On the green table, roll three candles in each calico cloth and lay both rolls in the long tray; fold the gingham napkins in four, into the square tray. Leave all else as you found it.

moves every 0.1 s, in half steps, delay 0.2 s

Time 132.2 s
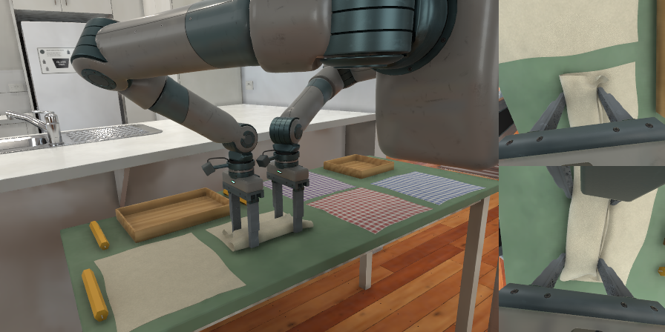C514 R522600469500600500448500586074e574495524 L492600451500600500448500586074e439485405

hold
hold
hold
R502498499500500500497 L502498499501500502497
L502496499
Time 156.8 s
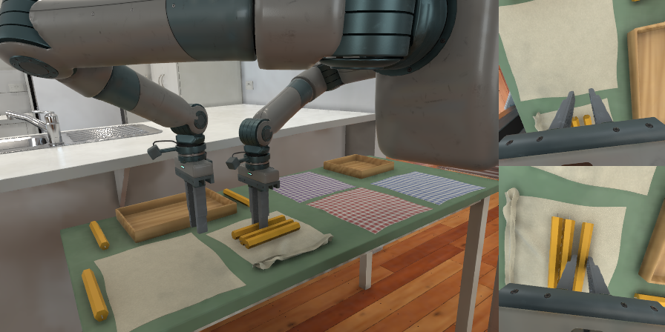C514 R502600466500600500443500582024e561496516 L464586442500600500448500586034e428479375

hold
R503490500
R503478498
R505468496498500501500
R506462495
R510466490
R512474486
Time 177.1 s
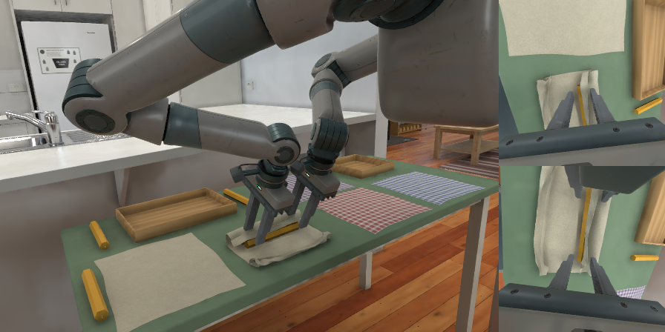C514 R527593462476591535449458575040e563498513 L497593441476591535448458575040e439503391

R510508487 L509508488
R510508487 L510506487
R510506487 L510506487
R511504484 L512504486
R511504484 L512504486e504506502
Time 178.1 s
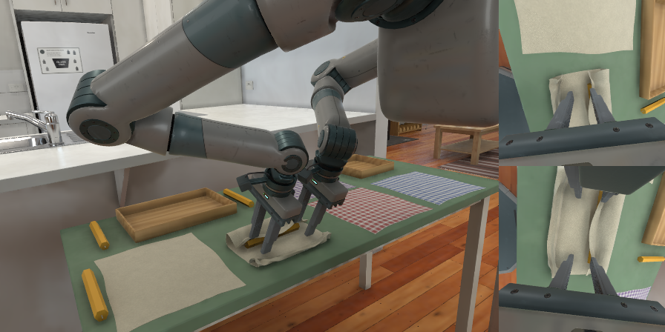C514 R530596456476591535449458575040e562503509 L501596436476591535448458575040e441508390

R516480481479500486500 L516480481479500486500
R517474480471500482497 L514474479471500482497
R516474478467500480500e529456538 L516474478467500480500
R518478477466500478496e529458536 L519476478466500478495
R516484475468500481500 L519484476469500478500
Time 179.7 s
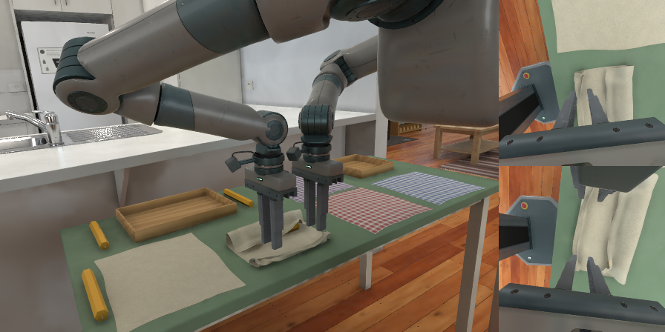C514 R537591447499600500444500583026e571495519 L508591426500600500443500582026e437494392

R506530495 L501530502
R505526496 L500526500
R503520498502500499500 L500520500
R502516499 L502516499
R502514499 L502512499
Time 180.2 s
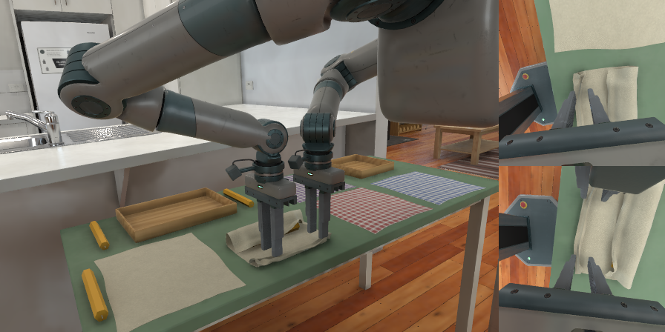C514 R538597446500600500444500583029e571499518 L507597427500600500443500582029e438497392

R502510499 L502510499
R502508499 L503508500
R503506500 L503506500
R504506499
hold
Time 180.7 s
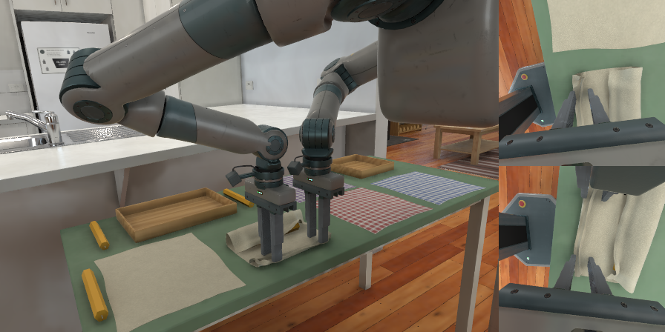C514 R538599446500600500444500583028e571501517 L507600427500600500443500582029e438499392

R502500499
hold
hold
R503498498498500501495 L503500498500500500494
R505498496498500501490 L504500495500500500490
R506500495 L505498494
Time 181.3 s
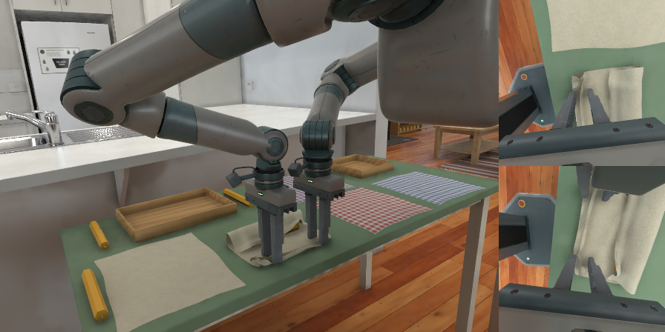C514 R538600446500600500444500583028e571501517 L507600427500600500443500582029e438499392

R505500494500500500493 L505498494500500500492
L505498494
R505498494500500500497 L505498494500500500497
R505498494 L505498494
R505498494500500500497 L505498494498500501497
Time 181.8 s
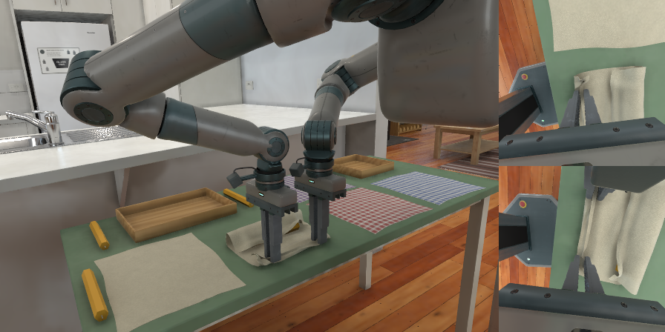C514 R539600445500600500444500583007e571502517 L508600426500600500443500582008e438499392

R505498494 L505500494
R505500494 L505500494
R507500492 L505500494
L505498494
hold
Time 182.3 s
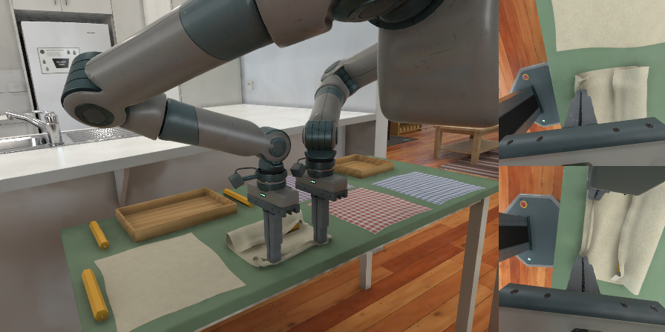C514 R539600444500600500444500583002e571503516 L509600425500600499443501582002e439500392

hold
R503498498
hold
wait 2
R501494502 L503492500
R501488502 L501486502
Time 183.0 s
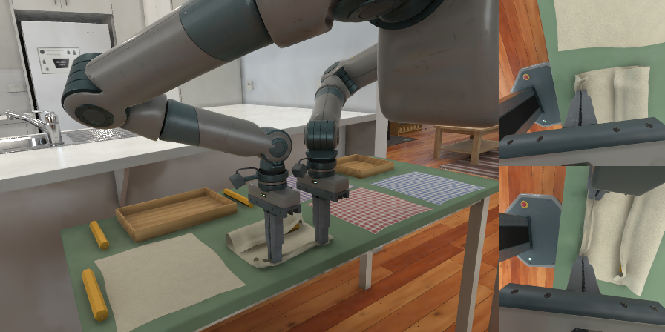C514 R540600443500600500444500583002e571503516 L509600424500600499443501582002e439500392

R500480503 L500478503
R498474504 L498474504
R496470508 L498470507
R494468509e497468510 L496468508
R494466509 L496466508
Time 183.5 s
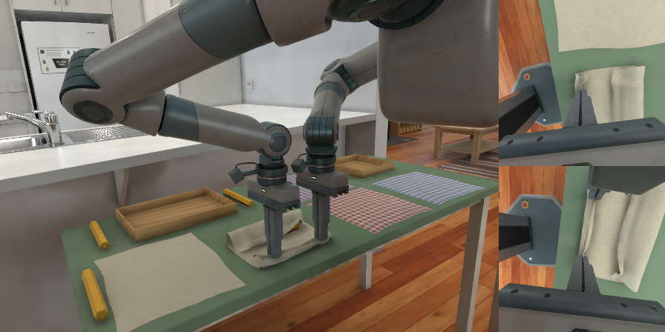C514 R539596444500600500444500583002e571500517 L509596425500600499443501583002e438497392

R494466509 L494468509
R496472508 L496472508
R499478506 L496478505
L498486504
hold
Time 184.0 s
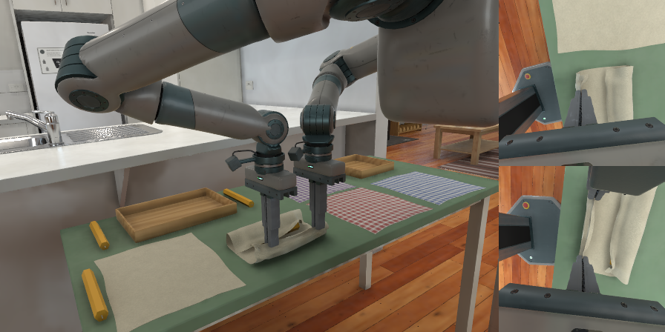C514 R538590446500600500444500583002e570495519 L508590426500600499444501583002e437493393

hold
hold
hold
R498486504 L500486503
R494472512499500498500 L496472505
R488456521496498498500 L491456512499500498500
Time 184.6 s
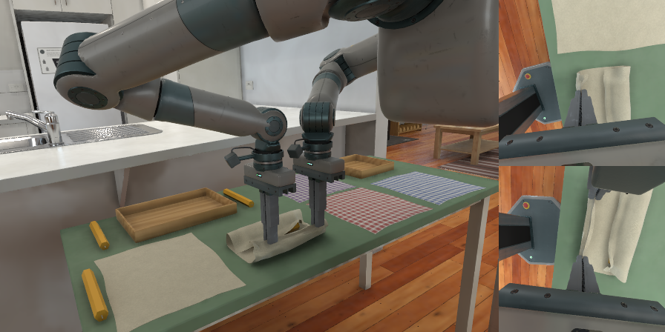C514 R538589446500600500444500583002e570494519 L507589427500600499443501582002e437492393

R483446528495498496500 L485448516496500495500
R479444536494500495500 L480446527494500495500e488442501
R474448539491500494500 L476448535492498493500e491438504
R469458546488500491500 L471456544490498493500e496444511
R465466551486500491500 L468464551486500491500
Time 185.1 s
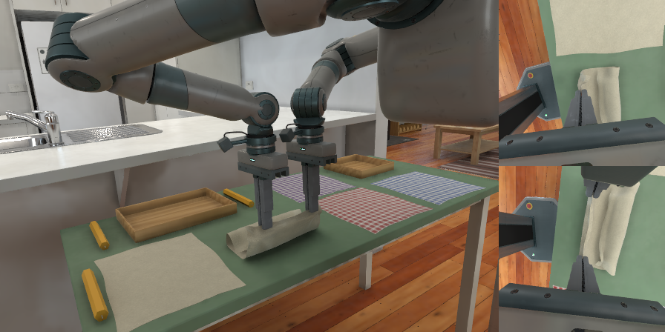C514 R534580452503600496443505582002e573484523 L504580431503600496443505582002e435482393

R465480554486500491500 L466478555484500489500
R463490555484500492500 L465490556484500489500
R465502554483500490500e515500506 L463500555484500489500
R465508554482500489500 L465508554483500488500
R465518551483500488500 L467516552483500488500
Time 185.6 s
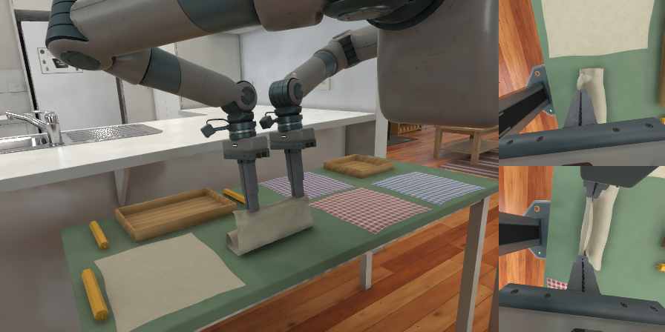C514 R527576463510598485444518581002e578480527 L496576442510598485444518581002e435476396

R466526548483500488500 L467526550483500488500
R469536543484500489500 L471534544484500489500
R474542539484500489500 L474540539484500489500
R481544532486502491500 L480544530486500491500
R485544524487502492500 L485544524487500492500
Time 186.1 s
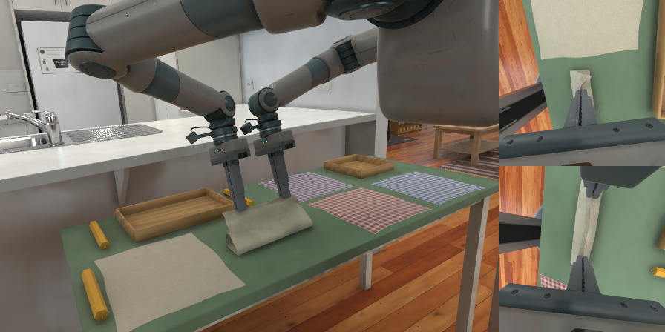C514 R520581472518595474446532578002e578484526 L490581451518595474446531578002e438480401

R489542518488500494500 L489542516490500493500
R493540510491500494500 L493540510494500495500
R496536505 L496536505495500496500
R500532500 L500532500e515520516
R503528498 L503526498e511516512
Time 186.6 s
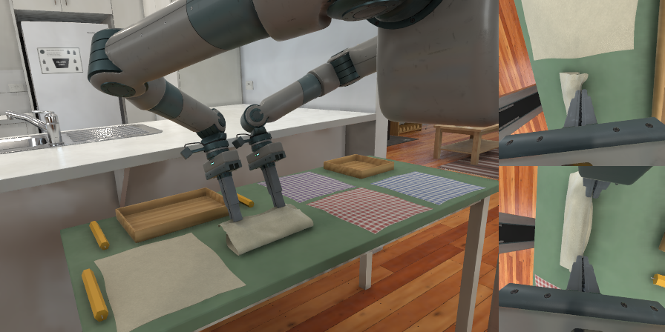C514 R517590477524591465449542575002e576495522 L487590456524591466448542575002e444490408

R505524496 L504522495501500502500
R505518496 L505518496
R504512495 L505514496
hold
hold
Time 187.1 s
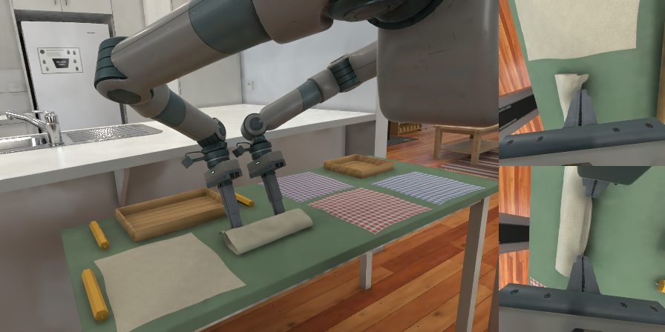C514 R517595477524591465449542575002e576497521 L487595455524591466448542575002e445492409

R502500499
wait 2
R502500499505500504500e496492501 L499500498504500502500
R502502499510500507500 L499502498509500506500
R503506500518500511500 L500506497517500512500
R503508500524500515500 L502508499523500518500
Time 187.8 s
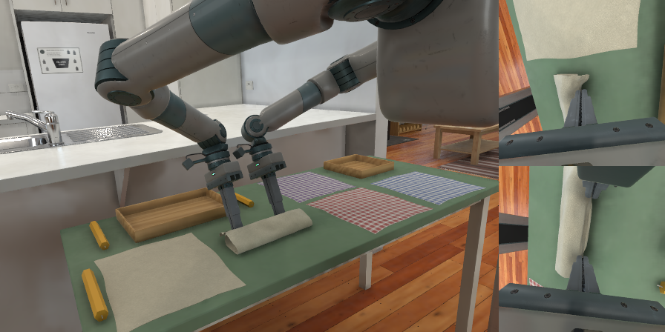C514 R518596476523591466448541575002e575497521 L487596455523591467448540575002e444492408

R503508500527500520500 L502510499527500520500
R502508499528500521500 L502510499529500518500
R502508499531500522500 L502508499530500520500
R502508499531500522500 L502508499530500520500e487490480
R503508498527498520500 L502508499529500518500e491494484
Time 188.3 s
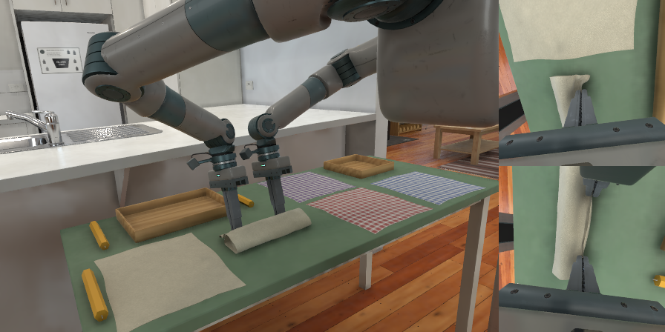C514 R518598477512598483445521581002e576493523 L487598455511598483444521581002e441490403

R502506499522498516500e490490497 L502506499524500515500
hold
R500502497506500505500 L504502499508500504500
R502500499
hold
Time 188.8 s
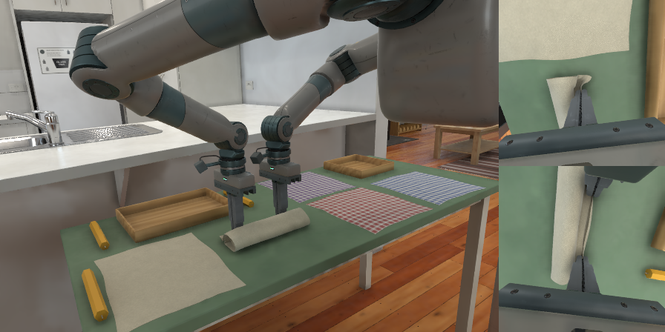C514 R518600476501600499443501582002e575491523 L487600455501600499443501582002e439489400

L502498499
hold
hold
R500498500500500500507 L500498500500500500507
R498498504500500500518 L498498504498500501518
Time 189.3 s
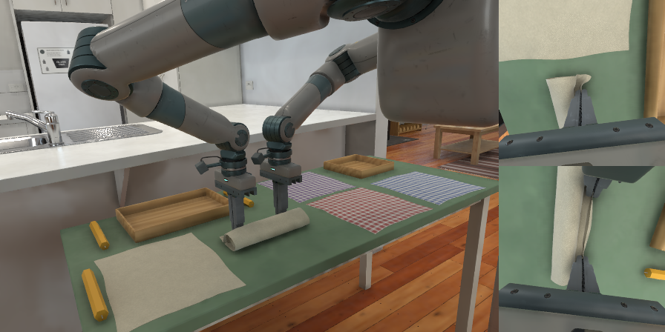C514 R518600476500600500443500582002e575491523 L487600455501600500443500582002e439489400

R495498506 L496498508
R493498510501500502504 L494498512500500503504
R491498512 L492498513
R491498514500502500503 L492498513500500500503
R491498514 L491498514
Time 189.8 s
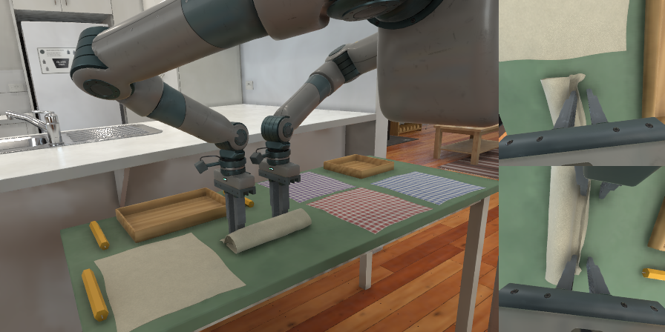C514 R517600478500600500443500582024e575491523 L486600457500600499443500582024e439489401

R489498516500500500503 L489498516500500500503
R489498516 L489498516
R490498517 L490498517
R490496517 L490496517
R490494517500500500504 L490494517500500500504
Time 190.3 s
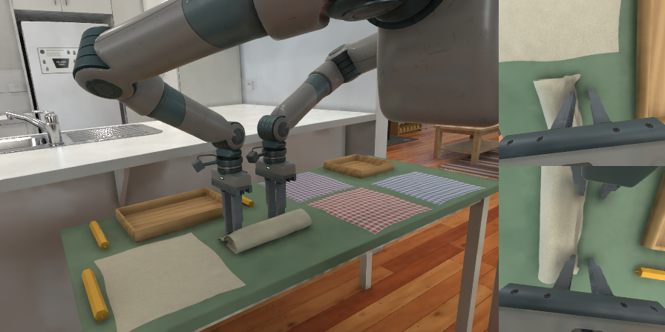C514 R514600481500600500443500582030e575490523 L483600460500600499443501582030e440489402

R490488517 L488488517
R490482517500500500504 L489480516500500500503
R494464515 L488462514
R496446515 L487446510501500502503
R501434514e508454514 L486434505e489454496
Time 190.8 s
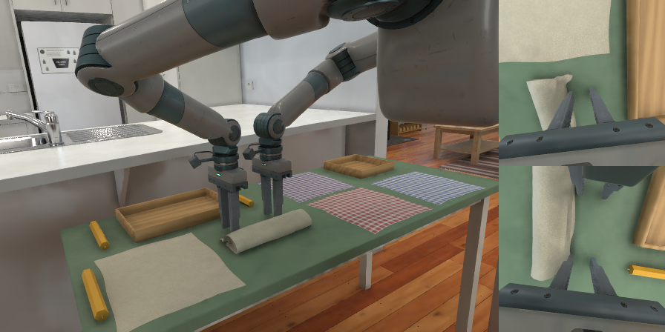C514 R512597485500600500443500582038e575488524 L481597464500600499443501582037e440487403

R502434513e507452512 L490436503
R503452508e507466510 L494452502
R502474503500500500503 L497474500
hold
hold
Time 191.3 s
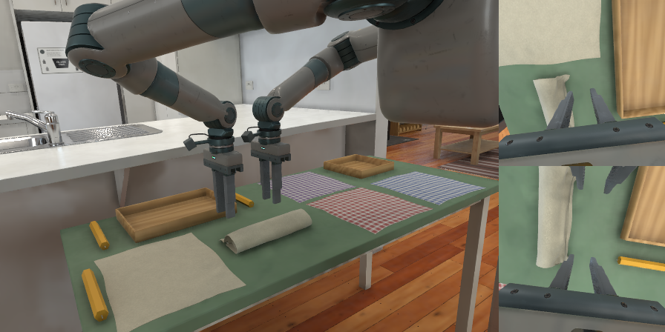C514 R512586487500600500443500582039e577480526 L479586465499600500443500582040e438479402

L502498499
hold
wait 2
B500504500
B501514500
B502528500
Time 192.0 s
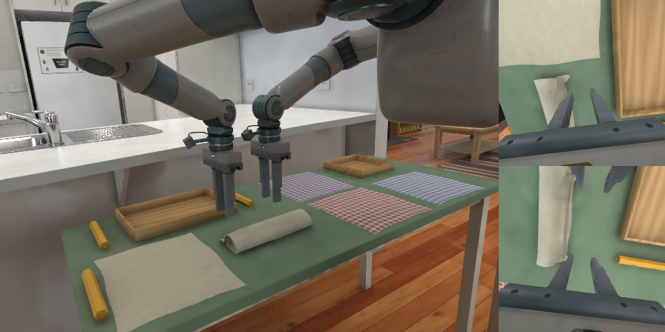C514 R511586487500600500443500582041e577480526 L478586465499600499443500582040e438479402

B502541500
B503551500
B503557501
B503557501
B503552500
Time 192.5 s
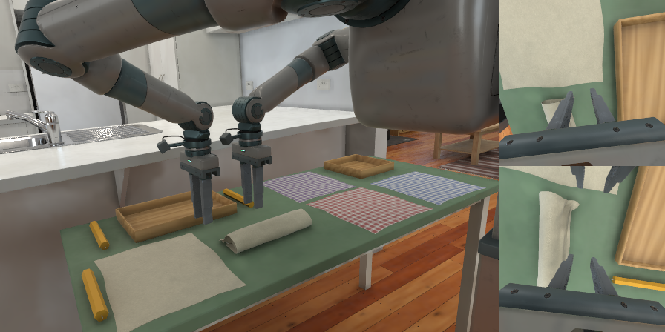C514 R492586473500600500443500582041e558480512 L459586450499600500443500582040e419479387

B503544500
L507498502500500500500 B502532500
B501518500
hold
L507496502
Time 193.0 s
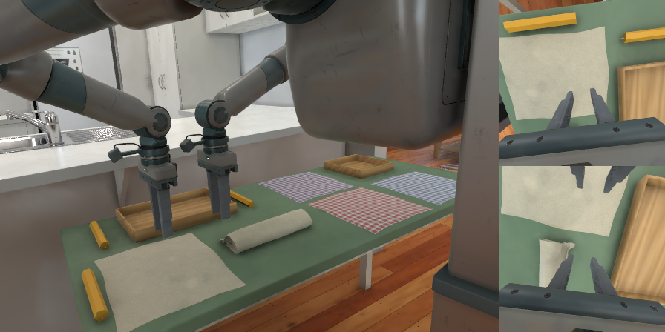C514 R475586460501600500443500582041e541480499 L442586437500600500443500582040e402479375

hold
hold
hold
hold
hold
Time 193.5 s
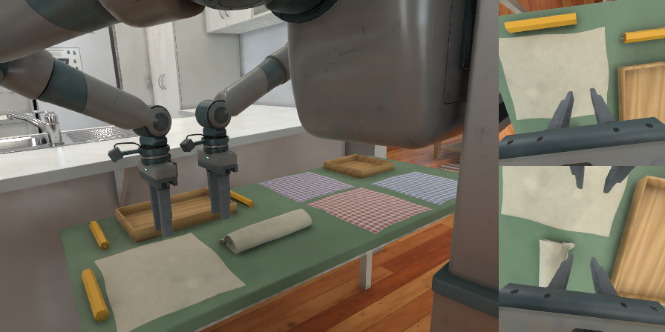C514 R476586461500600500443500582041e541480499 L443586438500600500443500582040e402479375

hold
R502498503500502500500 L502498499500498500500
R502498506500504500500 L499498496500496500500
R504498512500510500500 L496498491500490500500
R504498519500514500500 L494498485500486500500
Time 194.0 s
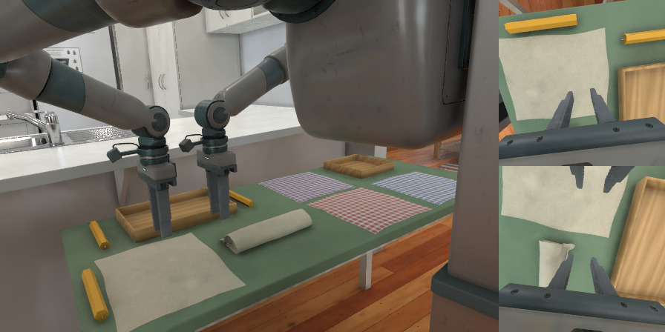C514 R476586461500600500444500583041e541480499 L443586438500600500442500582040e402479375

R506498528500520500500 L491498482500482500500
R506496535500524500500 L488498477500478500500
R508496541500528500500 L485498474500472500500
R507496547501532502500 L483498470500468500500
R509498553501536502500 L480498467500464500500
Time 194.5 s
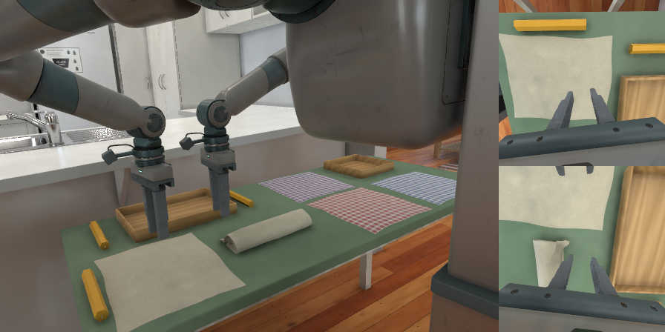C514 R476586467500600500456500590041e545481501 L440586434500600500432500573040e400479371

R510496560500540500500 L479498466500462500500
R511496564500542500500 L477500462500460500500
R510496567500544500500e528498511 L476500461500458500500
R511498569500546500500e522498509 L473498458500456500500
R511496572500548500500 L473498458500454500500
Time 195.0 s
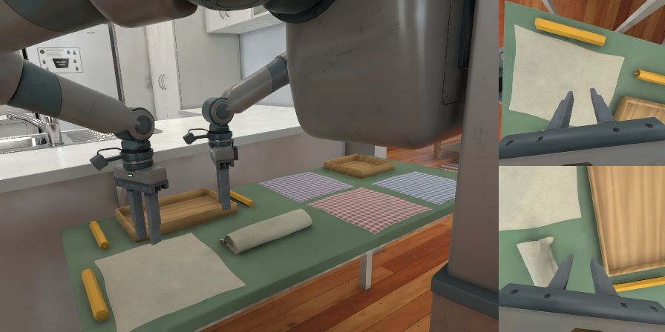C514 R478586479500600500483500599041e551481504 L436586427500600500415500552040e397480362

R512496573500550500500 L474498455500452500500e488498457
R513496575501550502500 L474500455498450501500
R513496575501552502500 L474498455498450501500
R513496575500552500500 L473498453500450500500
R512496573500550500500 L474498455500452500500
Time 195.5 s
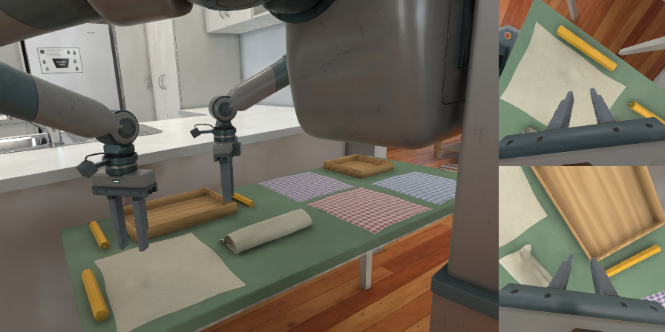C514 R480585495500600500518500598041e557481506 L430586418500600500402500520040e394480352

R512496573502550499500 L472500456500452500500
R511496569503548500500 L473500458500454500500
R510496567501546502500 L475500459500456500500
R511496564500544500500e500502500 L476498461500458500500
R511498562500542500500 L477498462500460500500
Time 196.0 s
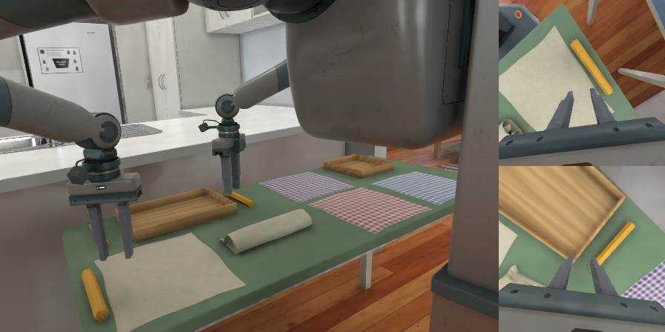C514 R482585508500600500549500587041e560482506 L424587410500600500401500489040e392481342

R510496557500538500500 L481498464500462500500
R508496551501536502500 L482500466500466500500
R508496544501532502500 L483500470498470501500e498498474
R509498538500528500500 L486500475498474501500e498496481
R507498532500522500500 L488498481500478500500
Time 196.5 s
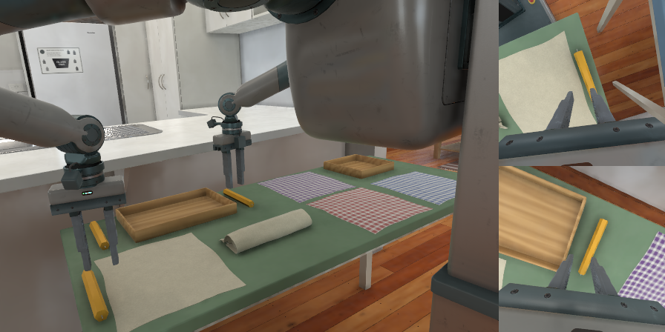C514 R484585520500600499571501570041e561482507 L420587403500600500407500463040e391482333

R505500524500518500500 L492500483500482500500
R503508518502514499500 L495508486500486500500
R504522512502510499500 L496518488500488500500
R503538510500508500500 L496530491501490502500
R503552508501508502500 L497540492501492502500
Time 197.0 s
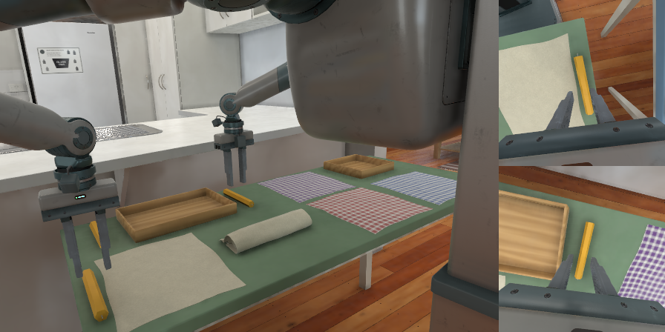C514 R485585526500600499581500559041e561483507 L417588399500600500413500450040e391481328

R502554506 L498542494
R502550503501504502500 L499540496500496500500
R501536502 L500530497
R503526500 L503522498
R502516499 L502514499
